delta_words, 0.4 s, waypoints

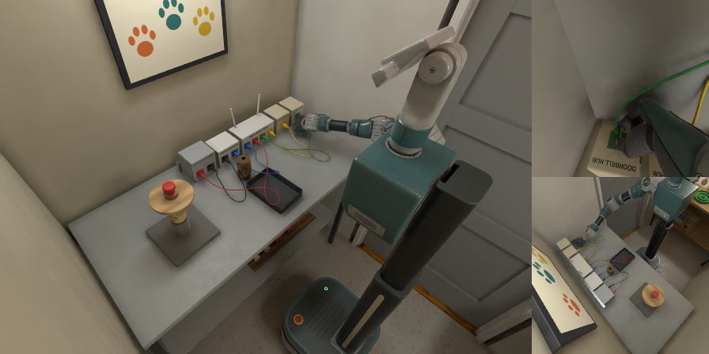R 207 916 1293, -14 4 99, -13 99 -5, 1, tips 12 36 125, 16 58 126, 6 45 63, -10 43 55, -22 42 50. Base. Camera 961, 2 73 69, 100 -2 0

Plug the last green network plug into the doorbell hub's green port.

R left 3 up 1 away 3 tipaway 0 close 1t504522492i504479491m500500500r500500500l501499501 B500500500
